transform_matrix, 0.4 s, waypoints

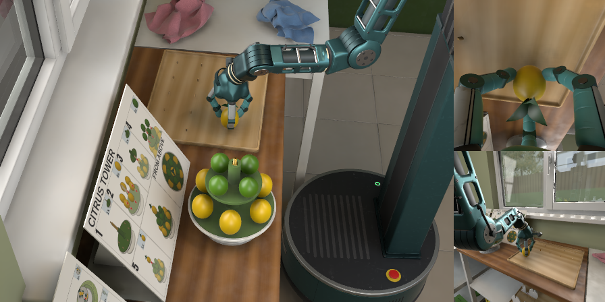R 476 61 49, 0 0 -100, -90 44 0, 43, tips 0 -31 152, 26 15 151, -26 15 152. Base. Camera 504 1354 1320, -1 -68 -74, -100 -2 4
matrix: -0.441 -0.898 0.003 0.476 -0.898 0.441 0.003 0.061 -0.004 -0.001 -1.000 0.049; gripper: 0.043; thumb: 0.000 -0.031 0.152; index: 0.026 0.015 0.151; middle: -0.026 0.015 0.152
base: 0.000 0.000 0.000

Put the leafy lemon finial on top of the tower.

matrix: -0.425 -0.905 0.003 0.475 -0.905 0.425 0.003 0.066 -0.004 -0.001 -1.000 0.144; gripper: 0.029; thumb: 0.000 -0.021 0.148; index: 0.014 0.008 0.146; middle: -0.014 0.008 0.147
